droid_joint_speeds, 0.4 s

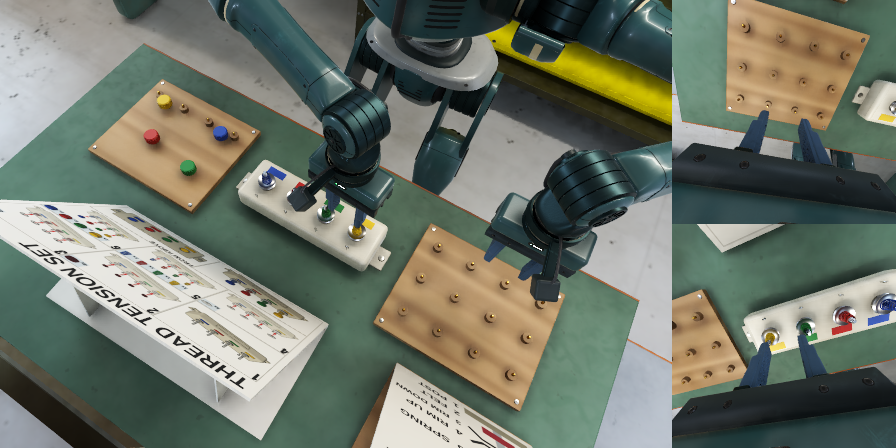R joints 107 -3 -106 75 -69 79 -103, 448 86 103, 0 0 -100, -6 -100 0, 38. L joints 115 69 -108 111 -79 92 -138, 406 329 129, -1 -1 -100, 1 -100 1, 42. Torso joints 360. Base. Camera 734 225 706, -38 -21 -90, -53 85 3

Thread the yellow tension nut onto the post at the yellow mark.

[0.21, 0.71, -0.17, 0.76, 0.00, -0.15, 0.64, 0.65, 0.00, 0.00, 0.00, 0.00, 0.00, 0.00, 0.00, 0.61, -0.001, 0.000, 0.000, 0.000]
